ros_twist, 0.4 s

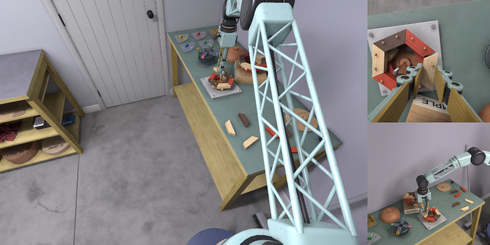R 1088 59 112, -1 0 -100, 99 14 -1, 29. Base. Camera 56 217 795, 62 6 -79, 9 -100 0

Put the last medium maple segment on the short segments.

twist: {linear: {x: 0.001, y: 0.000, z: -0.012}, angular: {x: 0.00, y: 0.00, z: 0.00}}
gripper: {position: 0.020}
cmd_vel: {linear: {x: 0.000, y: 0.000}, angular: {z: 0.000}}
